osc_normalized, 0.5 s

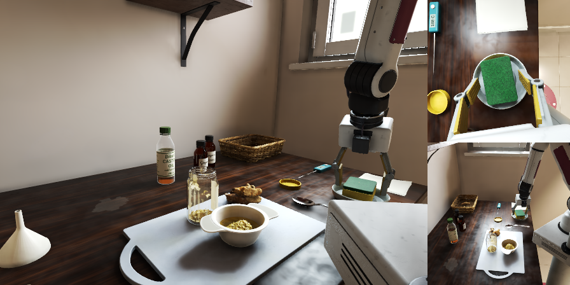R 426 12 47, 32 -21 -93, -55 -83 0, 88. Camera -208 343 275, 98 7 -21, 8 -100 2

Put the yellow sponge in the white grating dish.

[-0.006, 0.004, 0.149, 0.000, 0.000, 0.000, -0.23]
